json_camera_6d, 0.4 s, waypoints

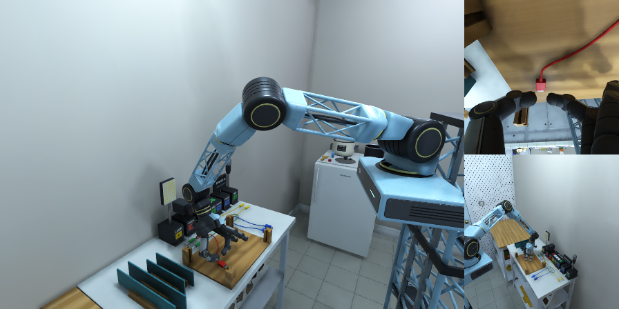R -44 401 988, 36 93 -1, 67 -25 69, 16, tips 0 -21 158, 30 121 160, 0 19 160, -30 125 157. Camera 710, 1 -96 -28
{"arm": {"position": [-0.044, 0.401, 0.988], "rotation": [-0.648, 0.250, 0.719, 0.674, -0.252, 0.695], "gripper": 0.016, "thumb": [0.000, -0.021, 0.158], "index": [0.030, 0.121, 0.160], "middle": [0.000, 0.019, 0.160], "ring": [-0.030, 0.125, 0.157]}}

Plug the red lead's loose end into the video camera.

{"arm": {"position": [-0.044, 0.403, 0.989], "rotation": [-0.650, 0.249, 0.718, 0.672, -0.251, 0.696], "gripper": 0.023, "thumb": [0.000, -0.025, 0.158], "index": [0.030, 0.126, 0.156], "middle": [0.000, 0.023, 0.160], "ring": [-0.030, 0.125, 0.156]}}
